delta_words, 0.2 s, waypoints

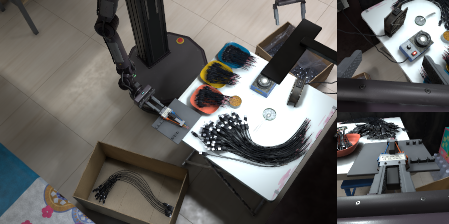R -165 1772 902, 77 19 -61, -62 -1 -79, 22. L 451 1512 1199, 14 72 -68, -98 0 -20, 110. Base. Camera 1794, -6 89 44, 100 7 0

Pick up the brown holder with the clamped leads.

R right 0 close 22 L right 0
